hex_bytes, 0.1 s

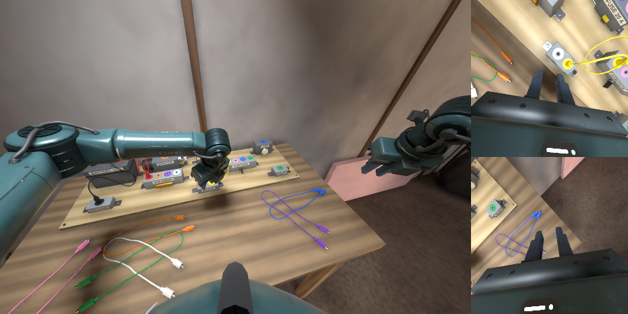R 383 299 321, 11 91 41, 97 0 -26, 26. L -99 407 375, -26 93 25, 68 -1 73, 26. Base. Head 0 38. Camera 513, 0 62 79, 100 0 0

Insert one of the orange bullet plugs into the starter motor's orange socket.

800800800800800800C4081679A81B821759781C26800800800800800
